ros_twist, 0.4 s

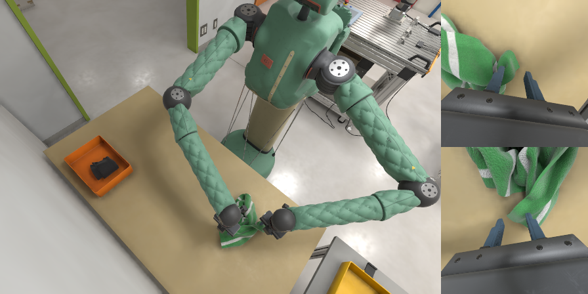R 777 300 861, 1 6 -100, 2 100 6, 46. L 647 441 860, -1 -6 -100, 14 99 -6, 42. Base. Camera 1014 335 1924, -44 -27 -86, -66 74 10

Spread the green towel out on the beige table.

right_twist: {linear: {x: 0.008, y: -0.014, z: -0.097}, angular: {x: 0.02, y: 0.00, z: 0.00}}
right_gripper: {position: 0.046}
left_twist: {linear: {x: 0.011, y: -0.002, z: -0.095}, angular: {x: -0.02, y: 0.00, z: 0.00}}
left_gripper: {position: 0.042}
cmd_vel: {linear: {x: 0.000, y: 0.000}, angular: {z: 0.000}}
